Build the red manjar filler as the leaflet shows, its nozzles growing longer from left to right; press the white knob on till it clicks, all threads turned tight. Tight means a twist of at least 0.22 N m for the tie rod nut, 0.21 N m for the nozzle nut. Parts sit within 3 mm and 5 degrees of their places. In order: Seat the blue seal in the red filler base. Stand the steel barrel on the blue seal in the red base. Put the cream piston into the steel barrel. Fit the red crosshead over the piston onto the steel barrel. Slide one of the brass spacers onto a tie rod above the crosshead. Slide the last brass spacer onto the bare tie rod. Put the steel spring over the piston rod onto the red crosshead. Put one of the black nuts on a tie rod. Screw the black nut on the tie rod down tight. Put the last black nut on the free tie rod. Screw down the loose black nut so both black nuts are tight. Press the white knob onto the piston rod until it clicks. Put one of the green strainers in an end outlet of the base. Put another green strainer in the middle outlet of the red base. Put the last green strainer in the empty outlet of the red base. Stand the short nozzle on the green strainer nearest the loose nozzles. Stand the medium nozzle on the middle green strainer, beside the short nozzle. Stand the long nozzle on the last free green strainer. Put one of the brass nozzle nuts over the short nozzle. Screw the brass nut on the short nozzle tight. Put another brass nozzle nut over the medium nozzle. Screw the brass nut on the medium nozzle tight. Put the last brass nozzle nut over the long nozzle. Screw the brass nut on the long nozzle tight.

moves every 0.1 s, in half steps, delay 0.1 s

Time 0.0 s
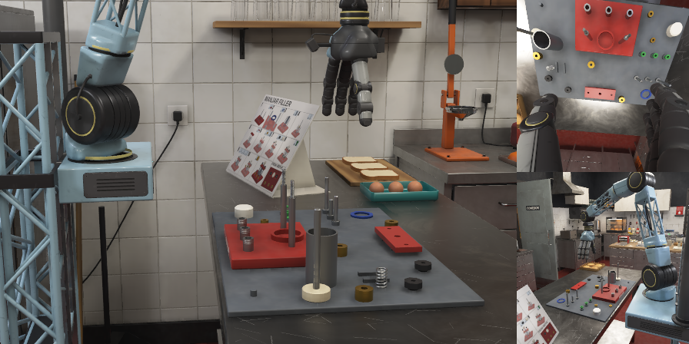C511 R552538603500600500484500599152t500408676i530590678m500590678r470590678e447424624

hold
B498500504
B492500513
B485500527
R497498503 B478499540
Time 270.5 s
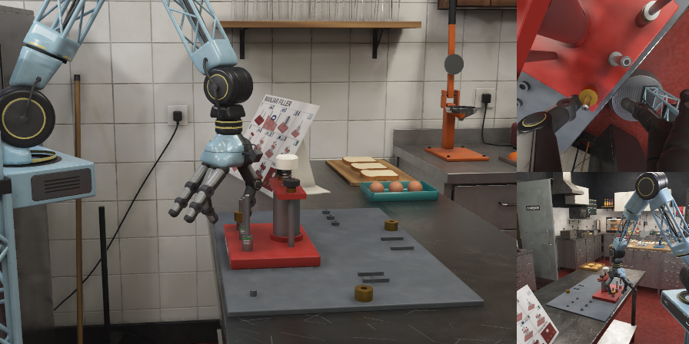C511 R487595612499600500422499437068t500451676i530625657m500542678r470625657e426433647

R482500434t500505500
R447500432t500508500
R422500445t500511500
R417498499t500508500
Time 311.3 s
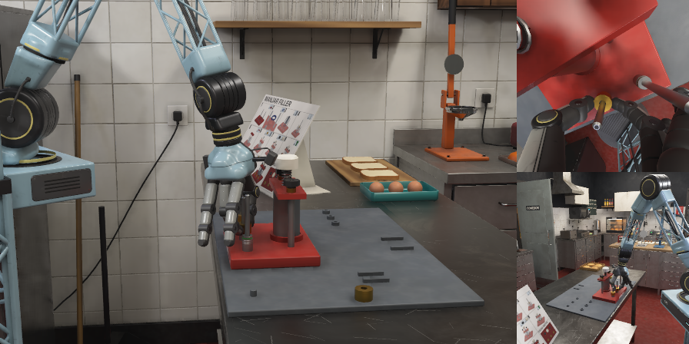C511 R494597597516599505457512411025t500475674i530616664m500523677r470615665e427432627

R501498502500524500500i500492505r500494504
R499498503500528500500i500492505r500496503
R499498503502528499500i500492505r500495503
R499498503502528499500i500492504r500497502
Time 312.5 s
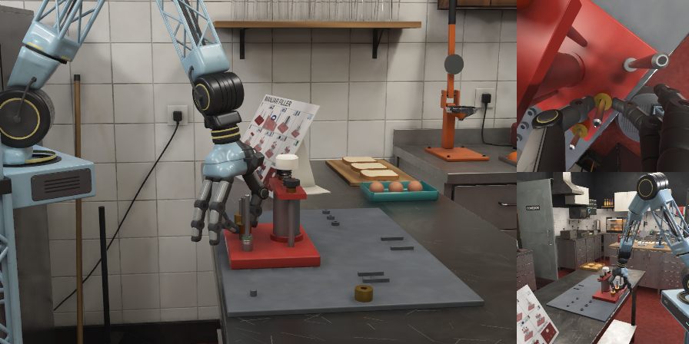C511 R493597597517599498422512438023t500475674i530595676m500522676r470599674e428433637

Rt500519493m500469487r500498501
Rt500505499m500492498r500501500
Rt500499500m500500501r500502499
Rm500501500
Rt500499499
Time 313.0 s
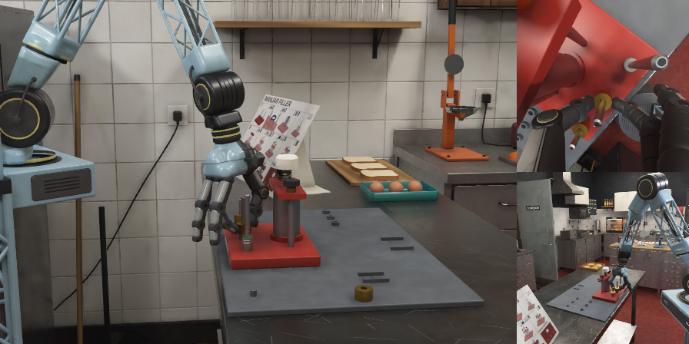C511 R493597597517599498422512439027t500474675i530595676m500524677r470598675e428433637

hold
Rt500497499m500502499
R500500500t500497500
Rt500497500
Rt500499500
Rt500499501i500515492m500502501r500513492
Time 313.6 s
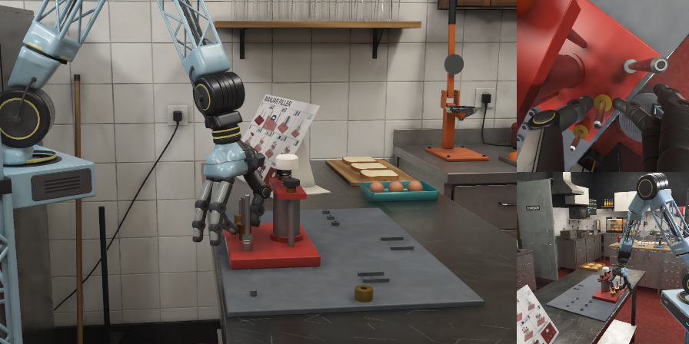C511 R494597597517598498422512439033t500470674i530595676m500527676r470598675e428433636

Rt500498501i500517491m500503501r500516490
Ri500517490r500516490
R500500500500494500500t500498501i500516489m500502501r500514491
R500500500500488500500i500514490r500511492
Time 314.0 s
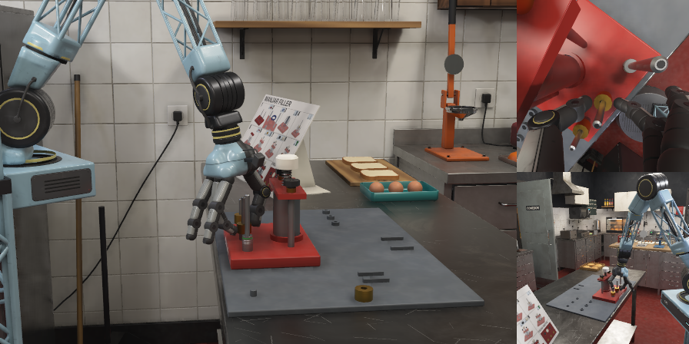C511 R494597597517598498422512439037t500469675i530611667m500529677r470614665e428433636

R500500500500478500500i500511492r500508493
R499500498500470500500r500505496
R501500497500466500500i500502498
R501500497500464500500
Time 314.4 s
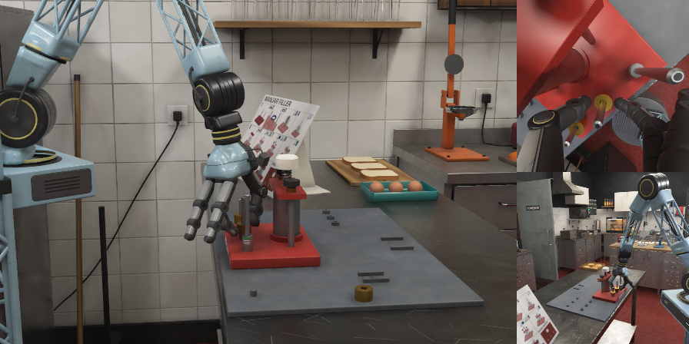C511 R494597597517599501434512426039t500468676i530623658m500530678r470624658e428433633

R499500498500464500500e495498468
R499500498500470500500
R499500498500480500500
R501500502500488500500
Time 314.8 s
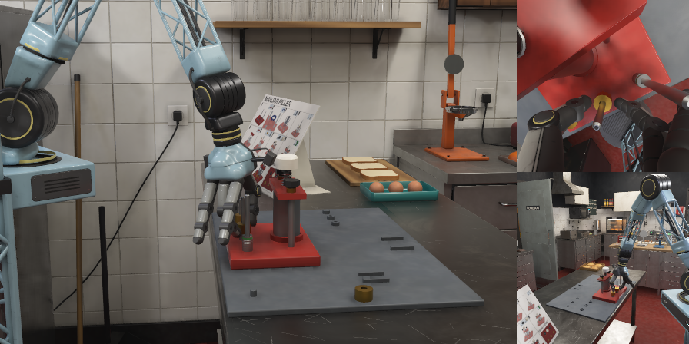C511 R494597596516599505454512412039t500468676i530625657m500530678r470625657e427432627

hold
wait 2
Rt500502500m500498500
Rt500504500m500495500
hold
